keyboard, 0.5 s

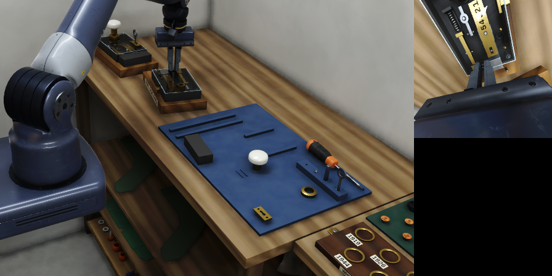R -57 683 1495, 0 100 0, -97 0 -24, 8. Base. Camera 755, 4 53 85, 100 -7 0

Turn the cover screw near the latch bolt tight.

> r1 e1 z15
